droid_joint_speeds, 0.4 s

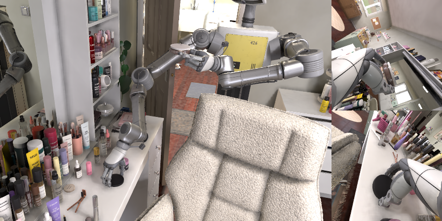R joints 29 54 -57 68 24 -39 76, 651 -542 16, 2 -1 -100, 88 -48 2, 76, tips 11 3 134, 26 95 135, 7 96 135, -11 44 71. L joints 92 20 -91 97 -29 -57 -132, 561 -291 624, 10 -93 34, -100 -8 6, 49, tips 12 -8 134, 18 -98 136, 7 -49 67, -12 -47 60. Torso joints 825. Camera 1656 -189 921, -88 -12 -45, -16 98 6

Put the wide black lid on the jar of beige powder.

[0.03, 0.12, -0.03, 0.18, 0.05, -0.09, 0.03, 0.44, 0.006, 0.059, -0.022, -0.003, -0.036, -0.007, -0.002, -0.030, -0.008, 0.000, 0.000, -0.005, 0.00, 0.00, 0.00, 0.01, 0.00, -0.01, 0.00, 0.67, 0.000, 0.000, 0.000, 0.000, 0.000, 0.000, 0.000, 0.000, 0.000, 0.000, 0.000, 0.000, -0.001]
